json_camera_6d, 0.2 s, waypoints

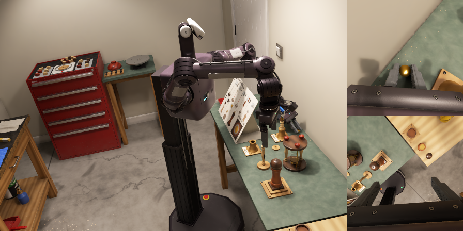R 370 77 1275, 16 85 51, -48 51 -71, 110. L 749 86 1994, 55 83 -14, -77 43 -47, 24. Base. Camera 1222, -16 -85 -51
{"right": {"position": [0.370, 0.077, 1.275], "rotation": [0.862, 0.132, -0.490, -0.482, 0.513, -0.710], "gripper": 0.110}, "left": {"position": [0.749, 0.086, 1.994], "rotation": [0.333, -0.363, -0.871, -0.768, 0.431, -0.473], "gripper": 0.024}, "base": [0.000, 0.000, 0.000]}

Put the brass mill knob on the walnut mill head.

{"right": {"position": [0.370, 0.077, 1.275], "rotation": [0.861, 0.131, -0.491, -0.482, 0.514, -0.709], "gripper": 0.110}, "left": {"position": [0.745, 0.072, 1.986], "rotation": [0.331, -0.361, -0.872, -0.771, 0.429, -0.471], "gripper": 0.000}, "base": [0.000, 0.000, 0.000]}
